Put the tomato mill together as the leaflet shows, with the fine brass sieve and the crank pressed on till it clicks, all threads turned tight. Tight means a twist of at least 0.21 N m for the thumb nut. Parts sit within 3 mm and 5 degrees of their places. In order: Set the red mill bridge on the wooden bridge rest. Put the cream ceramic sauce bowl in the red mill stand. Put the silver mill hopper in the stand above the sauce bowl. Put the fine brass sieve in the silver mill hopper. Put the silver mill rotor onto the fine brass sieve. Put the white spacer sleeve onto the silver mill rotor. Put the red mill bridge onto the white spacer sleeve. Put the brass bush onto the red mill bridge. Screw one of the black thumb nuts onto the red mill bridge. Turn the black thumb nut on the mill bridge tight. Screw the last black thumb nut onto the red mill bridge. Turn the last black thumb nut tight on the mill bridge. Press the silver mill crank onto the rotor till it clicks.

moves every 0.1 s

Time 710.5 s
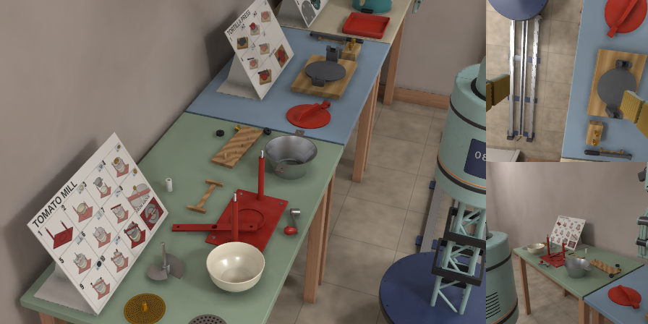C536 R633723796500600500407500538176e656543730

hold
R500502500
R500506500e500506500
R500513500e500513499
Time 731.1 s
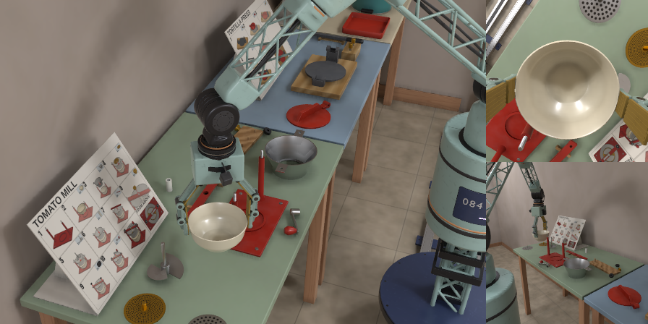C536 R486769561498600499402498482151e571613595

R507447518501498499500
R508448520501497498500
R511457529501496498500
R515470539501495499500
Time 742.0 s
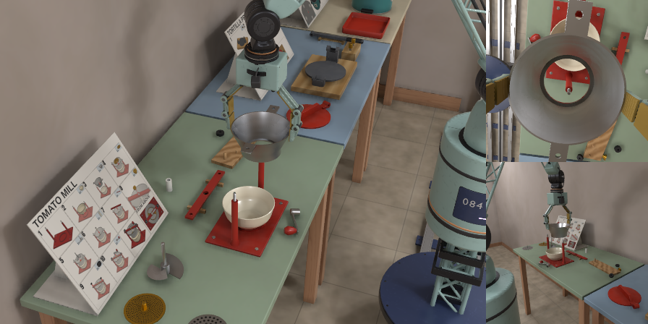C536 R513746626501600501407501536171e600580634

R479523461
R483534469498501502500
R488538477
R492534485
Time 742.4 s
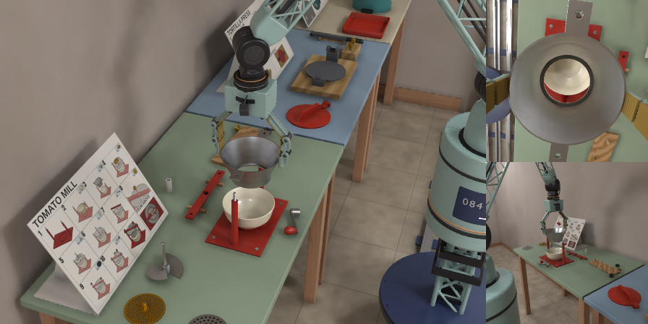C536 R507760614501600501407501537171e588589626

R495523490
R497510496
R499503499
hold
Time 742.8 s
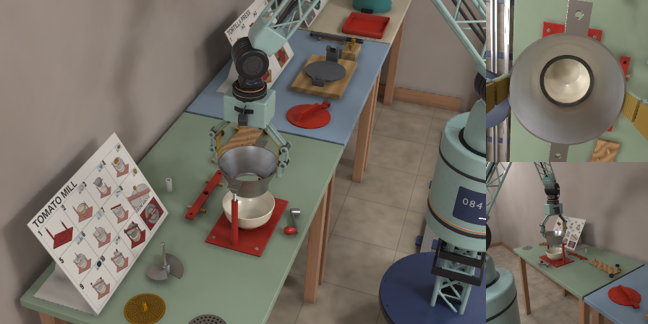C536 R506764612500600500407500537171e584592625

hold
R500506501
R500511500
R500513500
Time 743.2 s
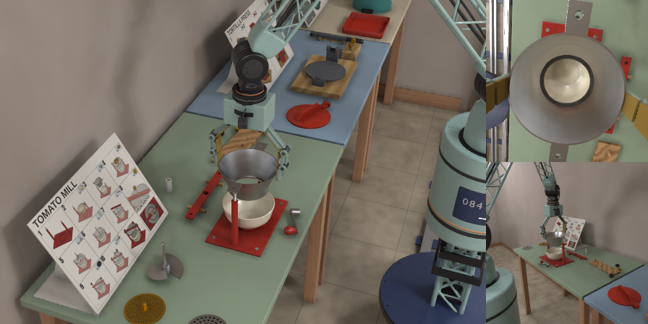C536 R506767612500600499407500537171e583593625

R501509500
R500507500
R500508500
R500512500
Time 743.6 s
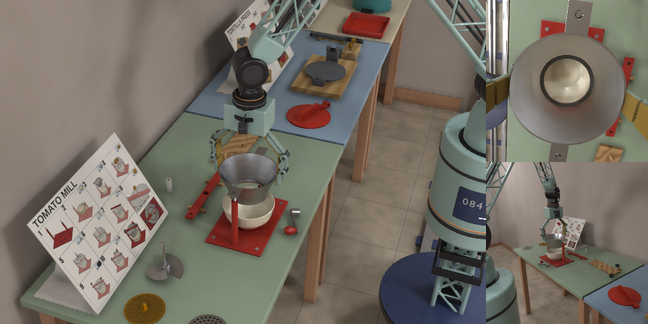C536 R506771612500600499407500537171e581595624

R500516500
R500514500
R500508500
R501503500
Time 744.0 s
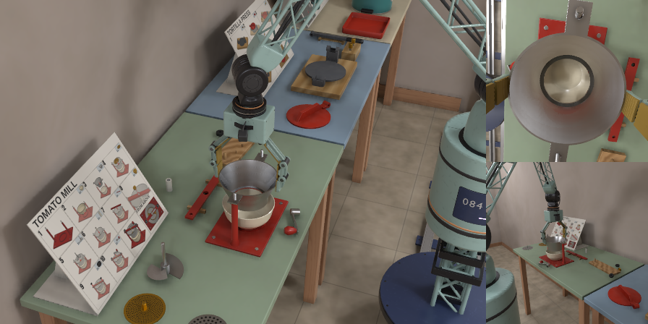C536 R506777612500600499407500537171e577598624

hold
R500500500
hold
R499501500500499500510
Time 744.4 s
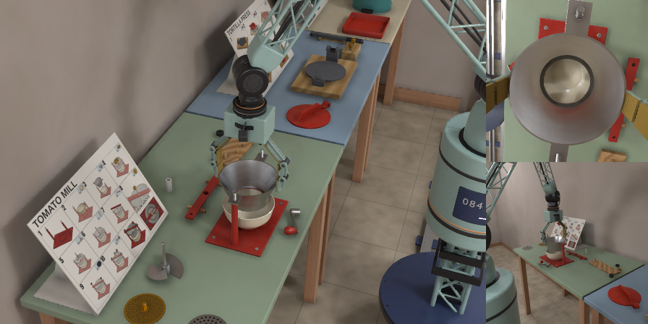C536 R506777612500600499407500537171e577598624

hold
hold
hold
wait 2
R500489500
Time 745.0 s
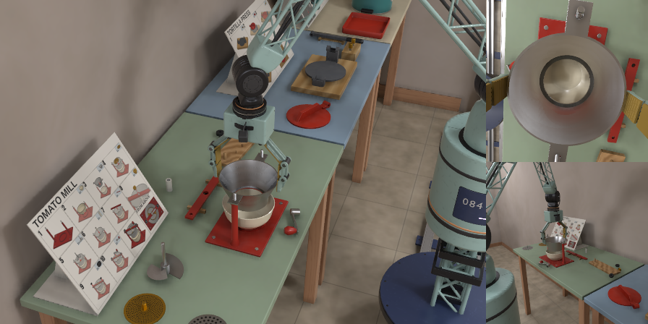C536 R506777612500600499407500536176e577599624

R500476499500500500460
R496462494500500500460
R489458487501500500460
R481464475501500499460
